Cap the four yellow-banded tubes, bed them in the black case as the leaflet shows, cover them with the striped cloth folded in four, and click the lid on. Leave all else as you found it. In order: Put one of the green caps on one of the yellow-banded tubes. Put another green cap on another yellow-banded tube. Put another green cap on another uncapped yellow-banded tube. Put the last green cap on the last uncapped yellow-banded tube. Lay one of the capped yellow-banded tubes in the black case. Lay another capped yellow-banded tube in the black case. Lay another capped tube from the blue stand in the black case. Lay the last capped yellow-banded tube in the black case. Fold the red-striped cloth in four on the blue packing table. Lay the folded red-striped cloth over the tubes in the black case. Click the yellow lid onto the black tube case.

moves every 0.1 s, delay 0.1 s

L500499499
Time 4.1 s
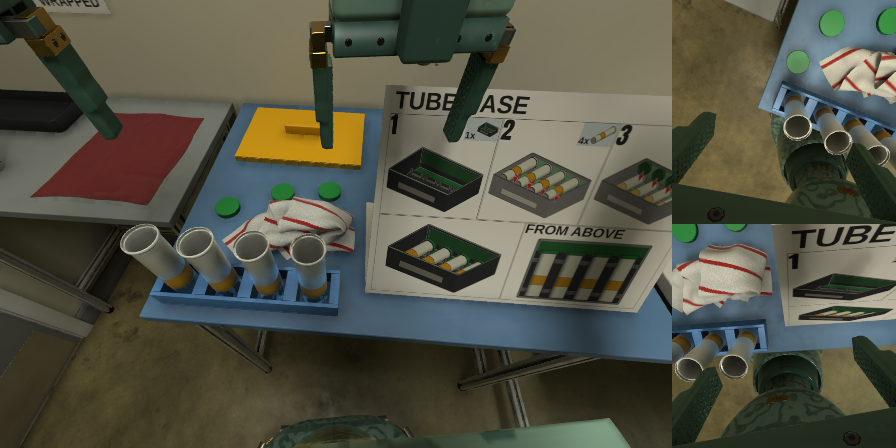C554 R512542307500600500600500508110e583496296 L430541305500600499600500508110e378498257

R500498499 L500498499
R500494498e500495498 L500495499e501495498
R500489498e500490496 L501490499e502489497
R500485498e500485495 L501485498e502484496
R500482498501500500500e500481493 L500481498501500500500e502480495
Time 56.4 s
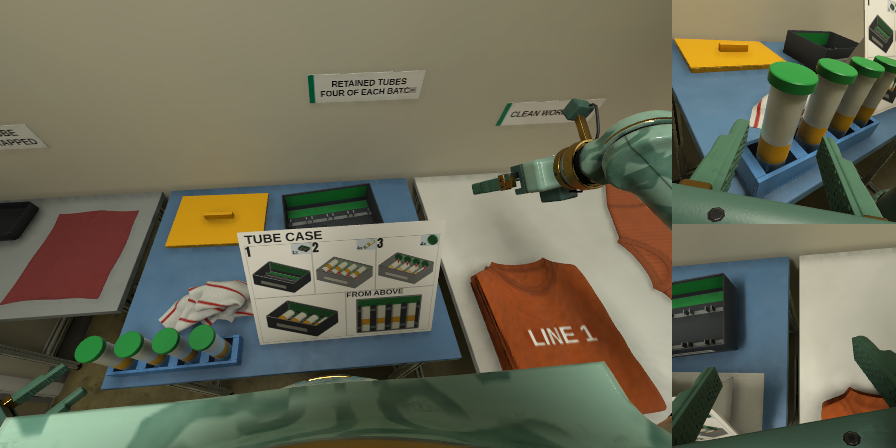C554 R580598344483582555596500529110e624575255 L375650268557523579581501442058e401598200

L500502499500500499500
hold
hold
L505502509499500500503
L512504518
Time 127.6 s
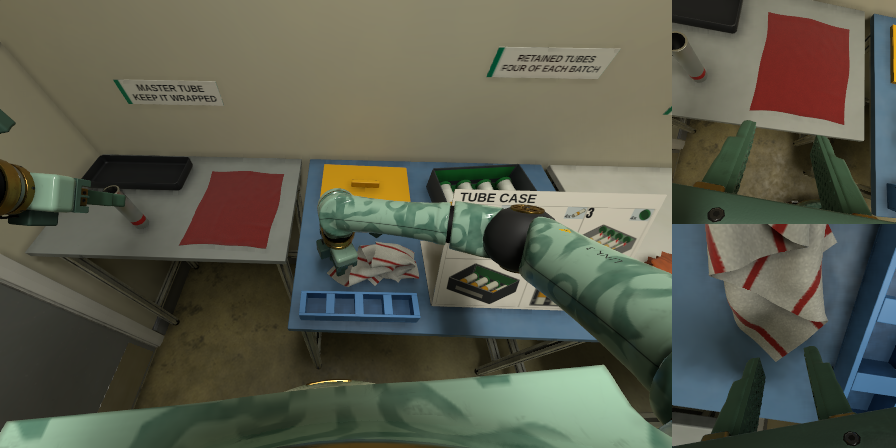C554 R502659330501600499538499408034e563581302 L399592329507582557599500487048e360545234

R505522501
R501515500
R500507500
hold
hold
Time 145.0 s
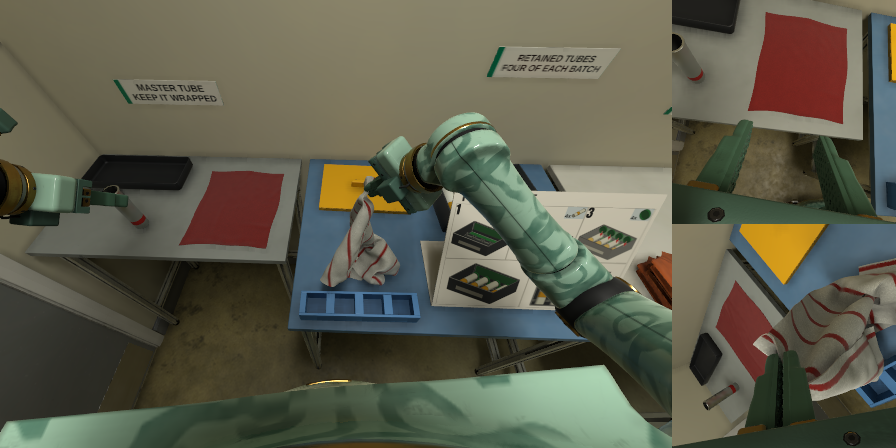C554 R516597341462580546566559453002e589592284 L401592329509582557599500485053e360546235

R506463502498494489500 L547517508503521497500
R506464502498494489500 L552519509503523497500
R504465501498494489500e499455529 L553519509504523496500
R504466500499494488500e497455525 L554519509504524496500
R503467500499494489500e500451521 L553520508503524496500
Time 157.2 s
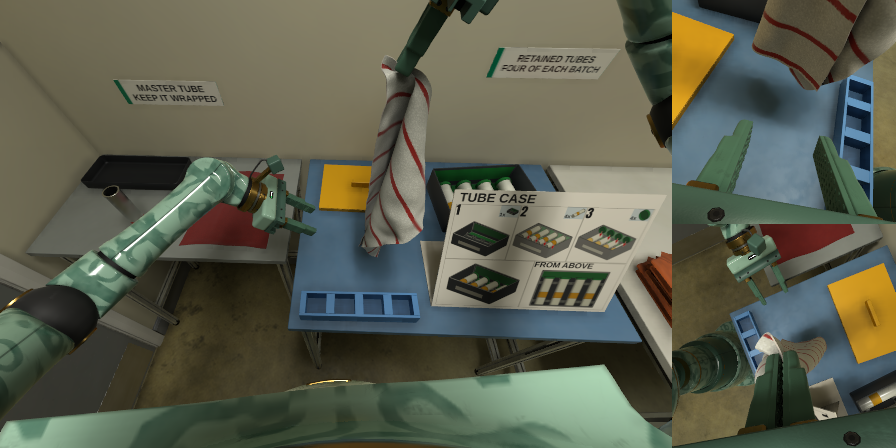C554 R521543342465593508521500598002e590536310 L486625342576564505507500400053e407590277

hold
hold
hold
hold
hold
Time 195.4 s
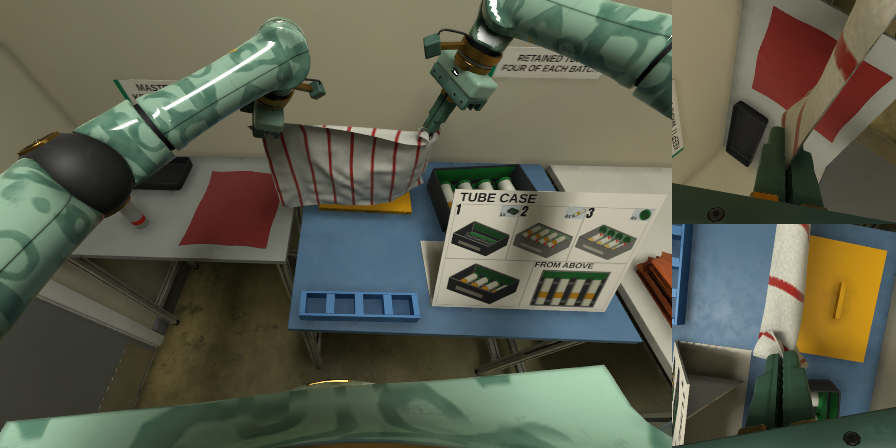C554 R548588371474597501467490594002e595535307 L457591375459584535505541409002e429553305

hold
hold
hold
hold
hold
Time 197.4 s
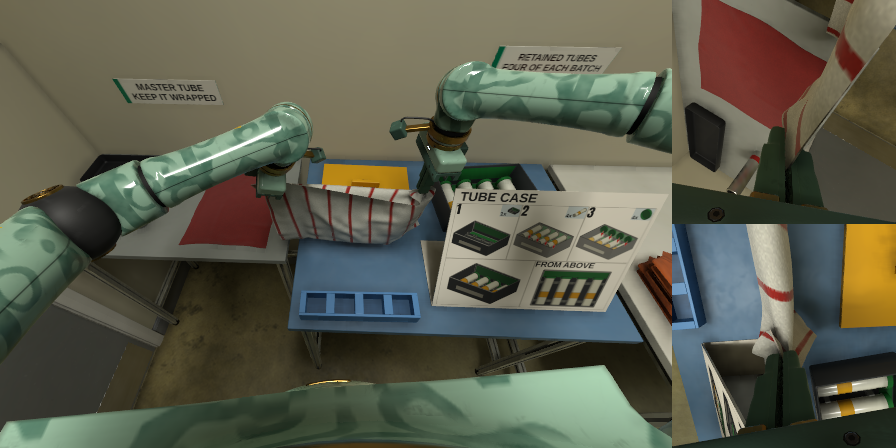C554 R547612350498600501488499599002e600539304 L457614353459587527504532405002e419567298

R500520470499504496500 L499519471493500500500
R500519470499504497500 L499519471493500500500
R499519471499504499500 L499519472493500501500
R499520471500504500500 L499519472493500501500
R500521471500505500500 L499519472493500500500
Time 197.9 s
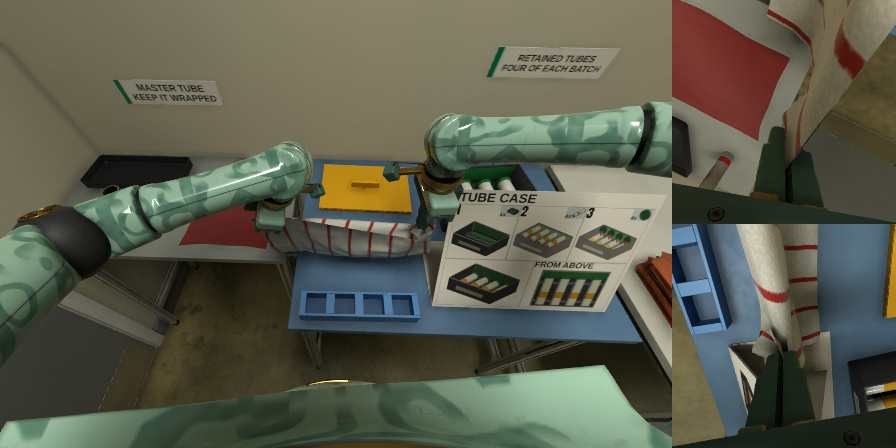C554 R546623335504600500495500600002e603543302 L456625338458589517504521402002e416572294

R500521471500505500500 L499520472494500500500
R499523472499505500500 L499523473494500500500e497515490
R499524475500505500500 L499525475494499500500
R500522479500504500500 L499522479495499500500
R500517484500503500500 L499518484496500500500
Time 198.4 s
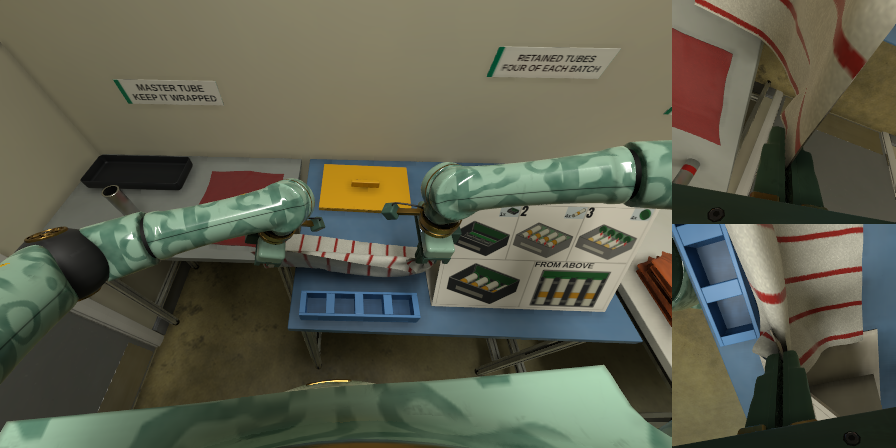C554 R546635320504600500504500600002e605549299 L456636324458590507504510401002e414578290

R500510491500502500500 L500510490
R500504496
hold
hold
hold
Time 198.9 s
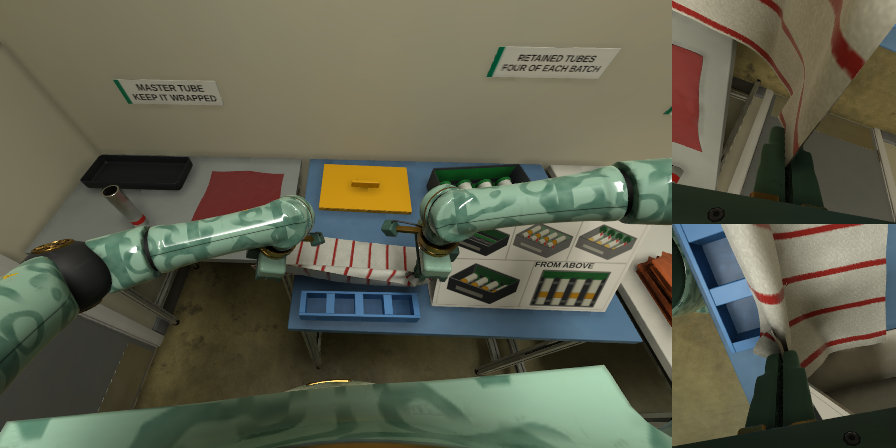C554 R545640316503600500507500600002e605552298 L456641319458591504504506400002e413581288

hold
R500499501
hold
hold
R501500500
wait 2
R501502502500505494500 L501501504500501500500
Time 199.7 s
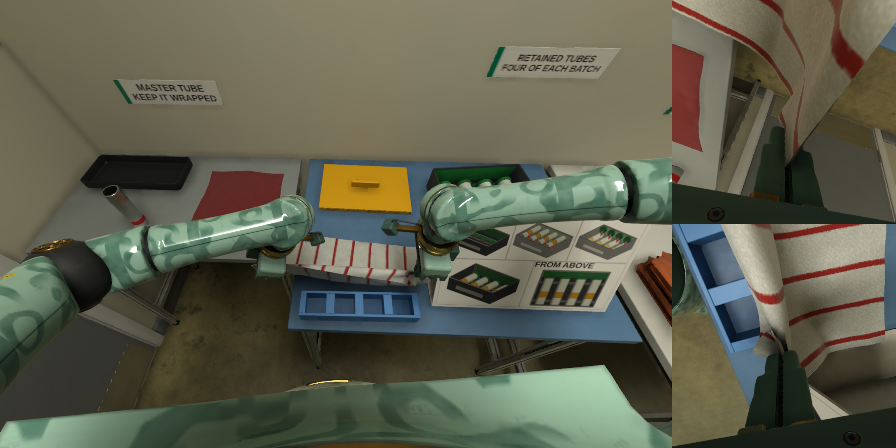C554 R546640316503600500507499600002e606552299 L456641319458591504504507400002e413581288

R503504506501510488500 L502502509501502500500
R504507510502516482500 L502504514502503500500
R505508512502520478500 L503504517502503501500
R505510514504523477500 L504505521502504501500
R506511516507523478500 L505507523503504500500
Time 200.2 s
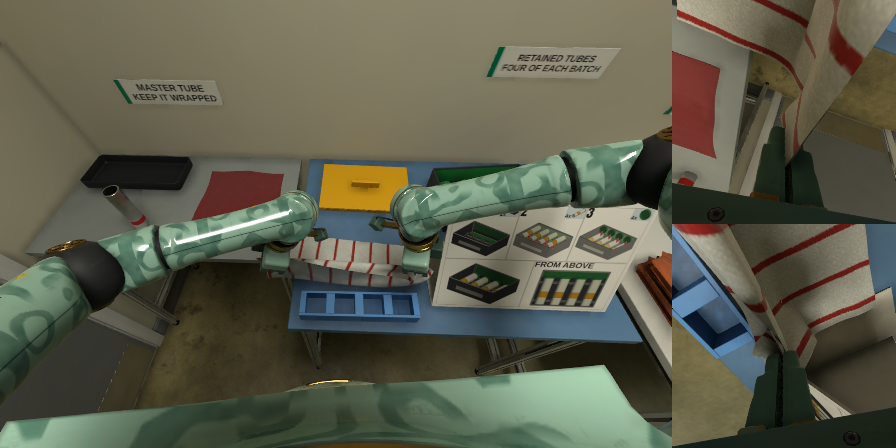C554 R547643321530595499530492595002e593552306 L457643326457590507500508400002e417582289

R506513516509523481500 L506510524504504500500
R506514517511522485500 L505511523505504500500
R506514516512520488500 L505512521506504500500
R505514516512518491500 L504514520506503500500
R505518517514519492500 L504519521506502500500
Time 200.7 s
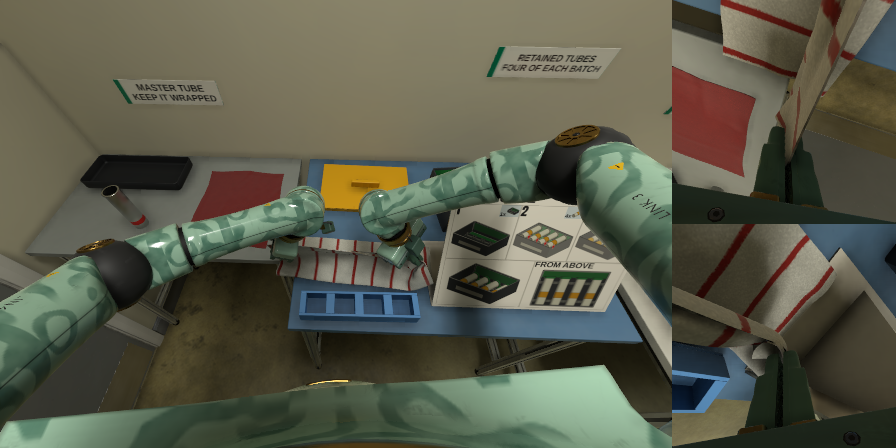C554 R550650330555583497558464573002e573557312 L460649338458589517494516401002e424583290

R506521519517521493500 L505523523507502499500
R507524520519520494500e484526491 L506527524507501500500
R508524519519518496500 L506527523507500500500
R508522515517515498500 L505524519506500500500
R506516512513511499500 L503518514505501500500
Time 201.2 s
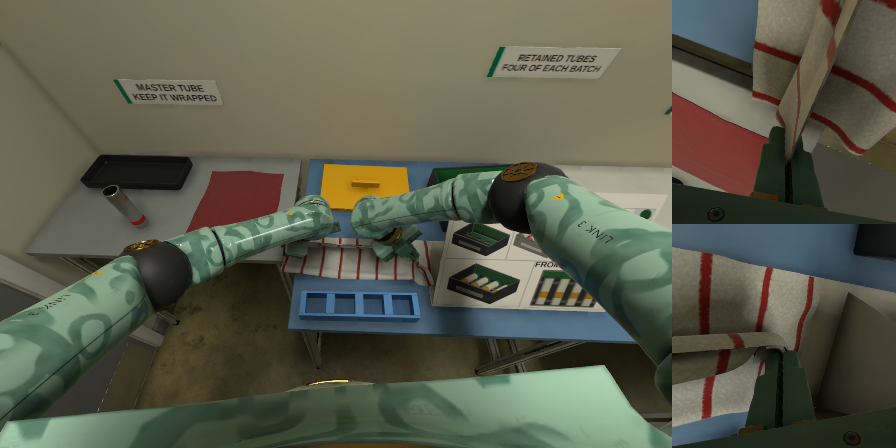C554 R553661340563577501572441535002e562568309 L464662350458587526493526404002e437584290

R504509506508506499500 L500510507
hold
R502501500 L498500501
L498500500
R502501499
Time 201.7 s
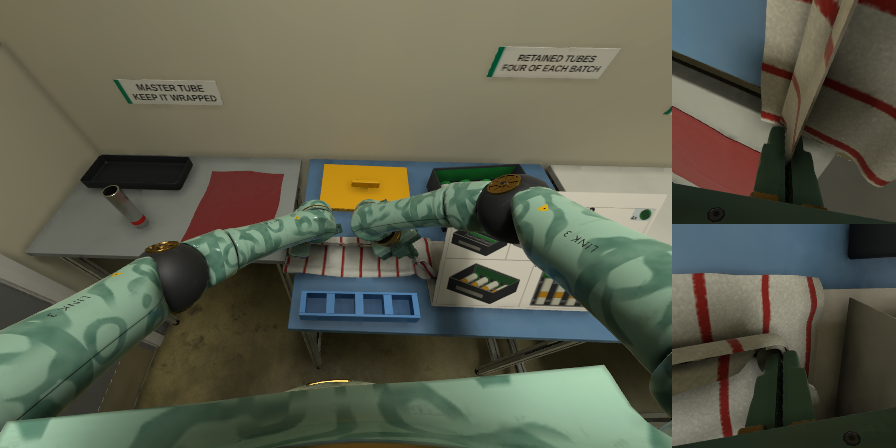C554 R553664342564577504574437524002e559572308 L465665352458586530491529405002e443585290

R502501500500501500500
R502500503500502500500
R502500507500504500500
R502500510500505500500
R502500512500505500500
R502500512500505500500
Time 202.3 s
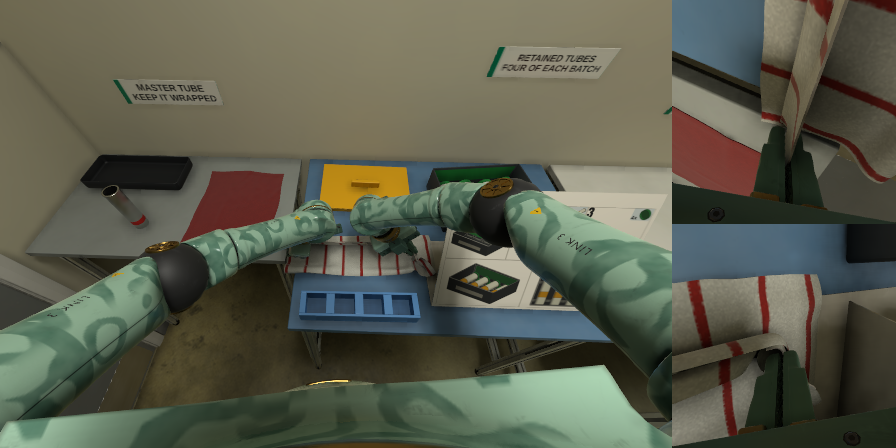C554 R553664345564577501575437520002e556573307 L465665352458586530491529405002e443585290

R502500512500505500500
R502500511500505500500
R502500508500504500500
R503500504
hold
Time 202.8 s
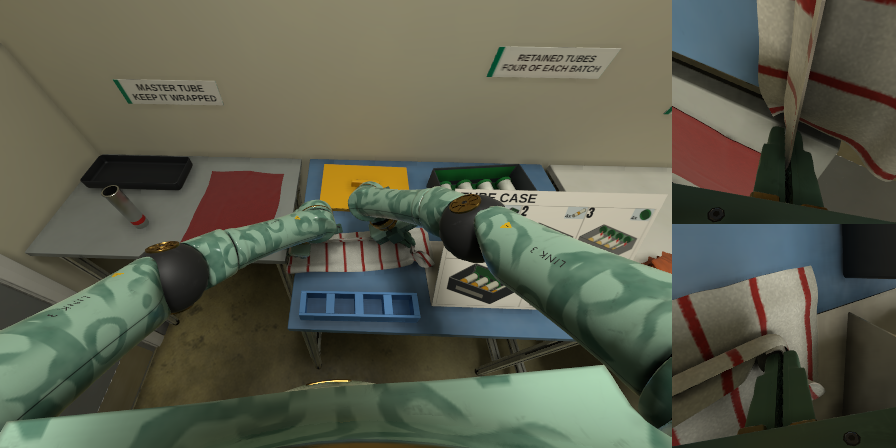C554 R553664351564577495577437513002e545577303 L465665352458586530491529405002e443585290

hold
R500499500 L500499500
hold
R501500499
hold
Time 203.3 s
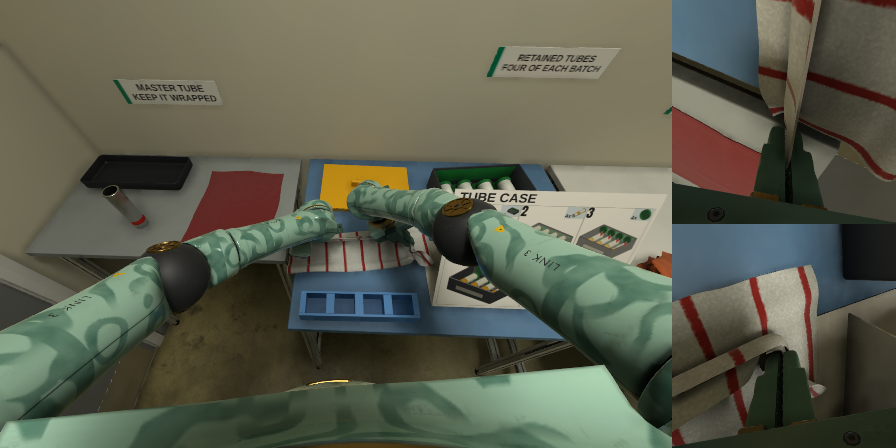C554 R552664351564577495577437513002e543578303 L465665352458586530491529405002e444585290

L499500499
hold
R500499500 L500499500
L500499500
hold
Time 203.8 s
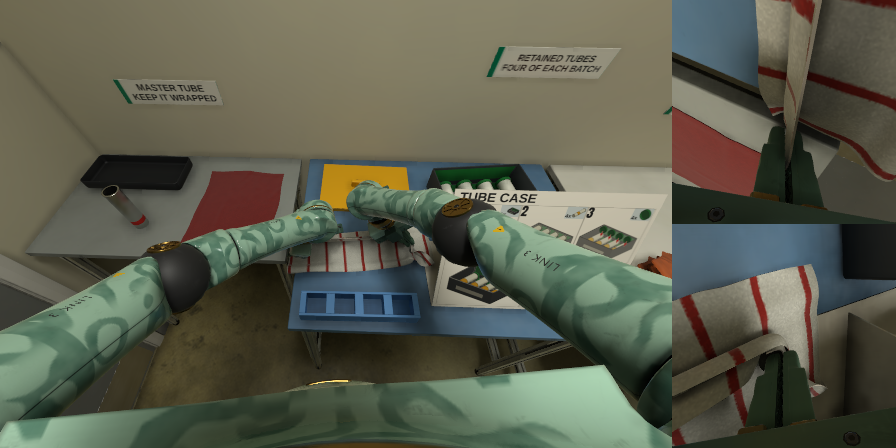C554 R552664351564577495577437513002e543578303 L465665352458586530491529405002e444585290

hold
R501500499500500500514 L499500500500500500526
hold
hold
hold
hold
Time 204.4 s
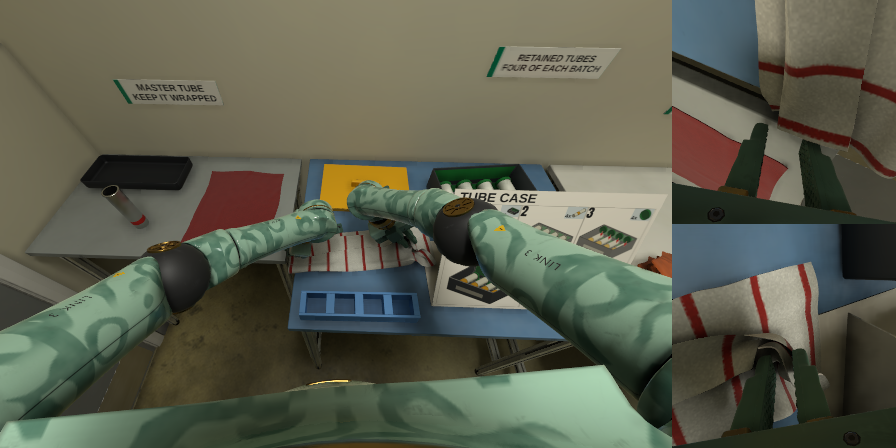C554 R553664351564577495577437513016e544578303 L465665352458586530492529405028e444585290

hold
hold
R501497503 L499497504
R502494506 L497493509
R499488507 L497485512
R494482506 L499478511
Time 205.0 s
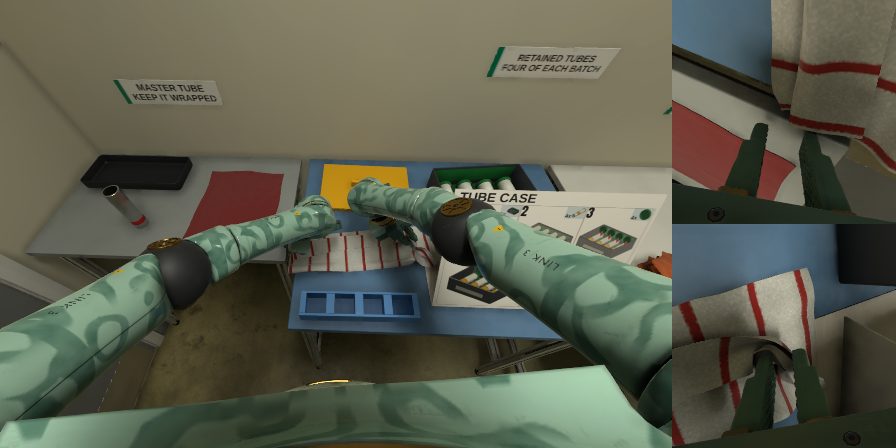C554 R553662352564577494577437513016e543577303 L464663355458586530492529405028e444584290

R489476504 L501470509
R485472501 L501464506501499500500
R482470498500501502500 L496461502502497497500
R479470495501501504500 L487460498503493494500
R474473489503500511500e529469515 L475463491505487489500e449494498
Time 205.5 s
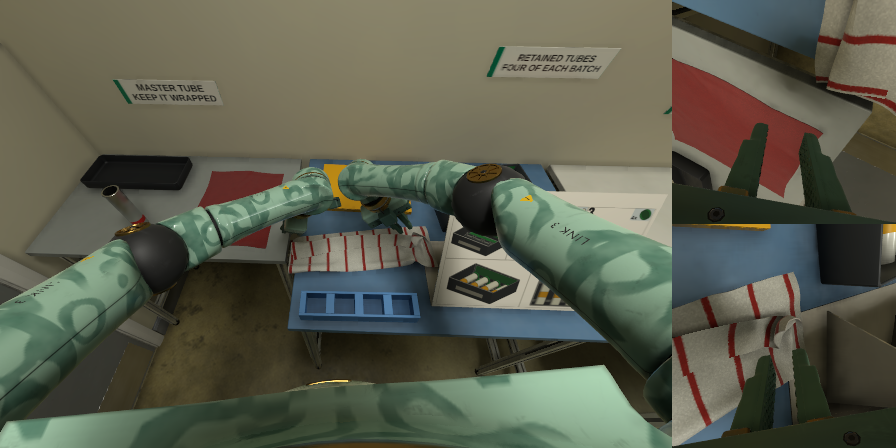C554 R546649354562578495578439512016e549568309 L463646358460586530495531405028e437579294

R469476481505500518500 L466466484507482485500
R466479474506500524500 L461468481508479482500
R464481471507500527500 L460469480508478481500
R464481471507500528500 L460469480508478481500
R464481472507500528500 L460469481508479482500
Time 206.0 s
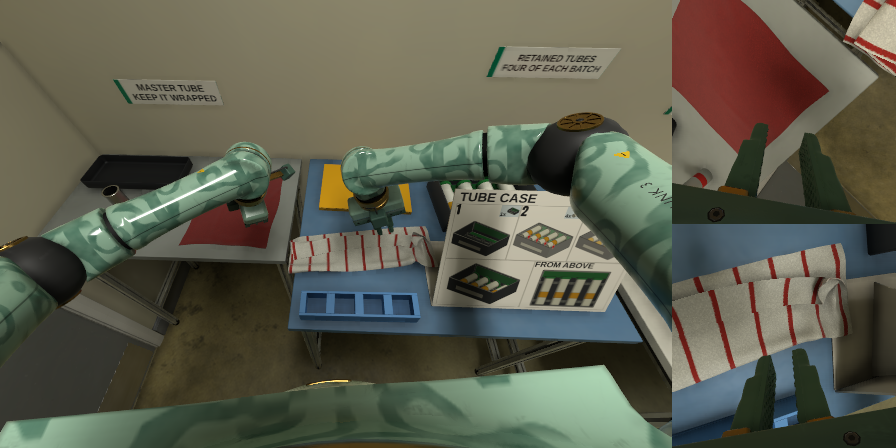C554 R529638343530595506595470508016e569554314 L446628350476592532536539415028e407577287

R470484476505500523500 L459469481508479482500
R478489482504500517500 L460469481508479482500
R488495490502500510500 L460469481508479481500
R495498496 L459469481508479481500
L459469481508479481500
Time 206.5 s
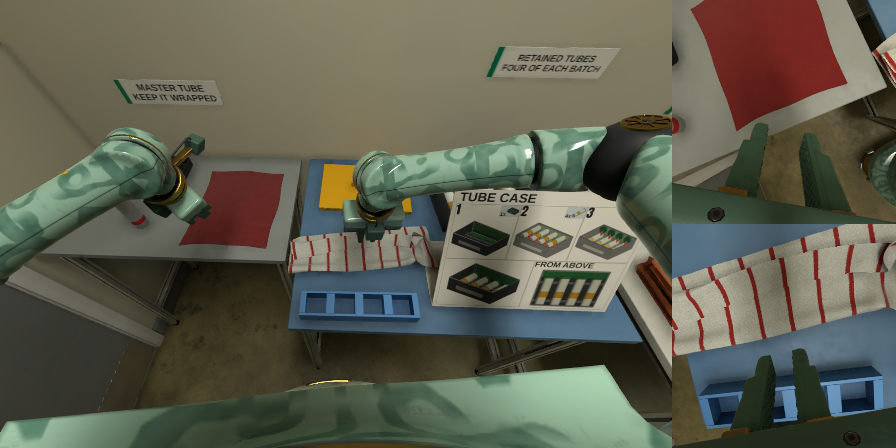C554 R517632334500599514600499507016e583553311 L427614341492592539572532439028e380570269

L460468482508479481500
L460468482508479481500
L461468482508480482500
L468473485507484485500
L477480490505488489500
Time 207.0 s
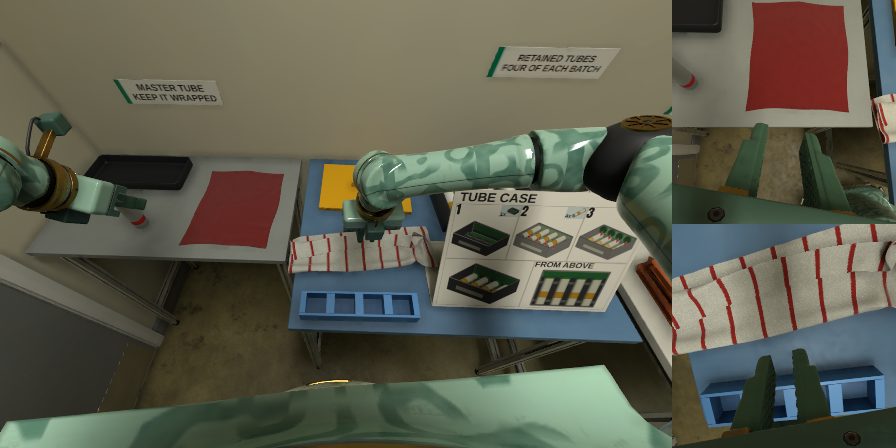C554 R517632334499599514600500507016e583553311 L404595331506584553597507478028e363553243

L487489495503493494500
hold
hold
hold
R508503507502503500518 L508506501499499501506
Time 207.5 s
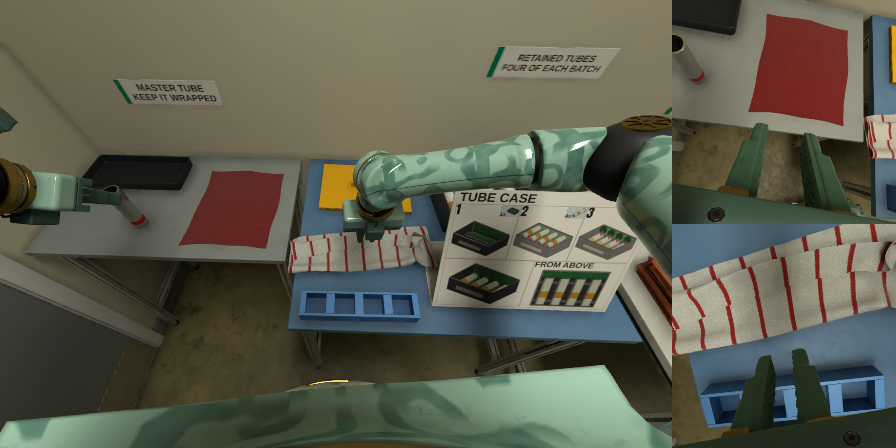C554 R517632334499599514600500507016e583553310 L400592329507582557599500487028e360544235

R516508515504507500500 L518513504499498502500
R526514523506511500500 L529521509499497504500
R532517529507513499500 L536526512499496505500
R535517532508514499500 L541529512498495506500
R534516531508514500500 L541530512498495506500
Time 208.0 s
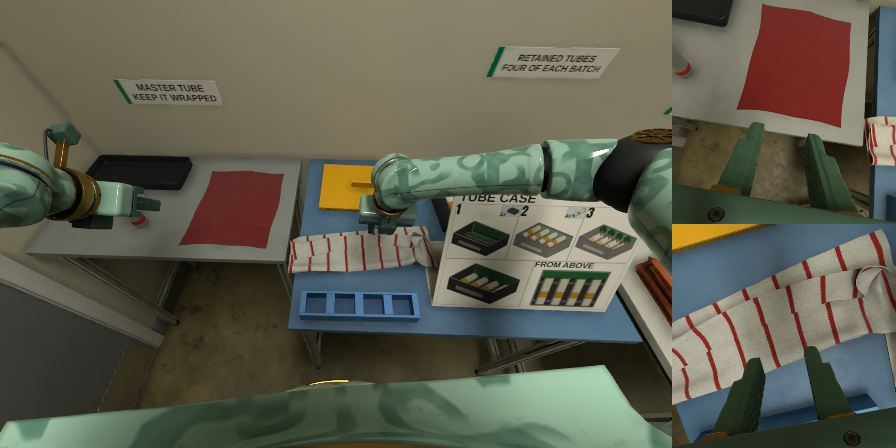C554 R528638345503597522600499490034e587555308 L412601333500583556599506492034e364557245

R528513525507511500500 L541530512497495504500
R519509517505508500500 L542530511495495503500
R510504509 L543530510494494501500
L543530509493494500500
L542529509492494499500
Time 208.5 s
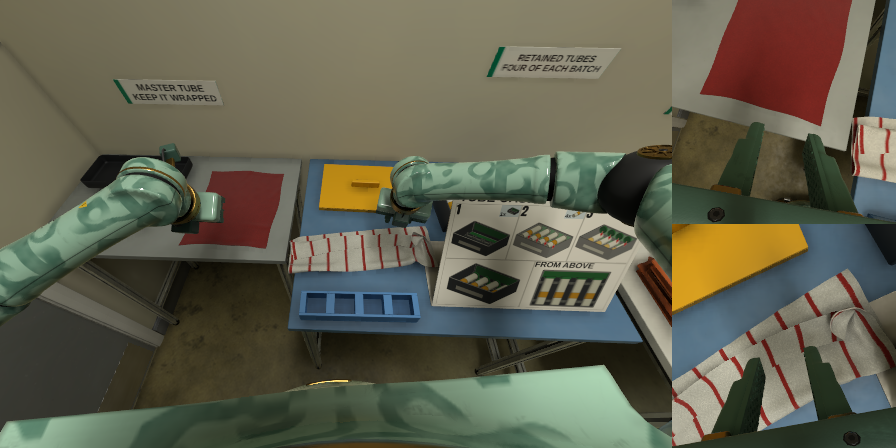C554 R539643354507595530597500476034e591559305 L434618339490587548599511501034e383578265

L543529509491494498500
L544530509492495497500e542513524
L544529510493495496500
L543529511495496496500
L544529511496497495500
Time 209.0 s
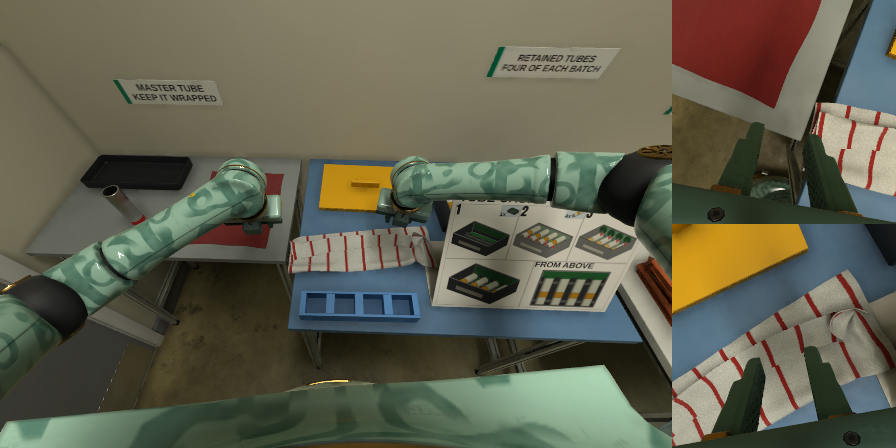C554 R539643354507595530597500476034e591559305 L457633345489593534599508509034e405586279

L544529511497497495500
L541527511498497495500
L533521509499498495500
L523514506500499496500
L511507503
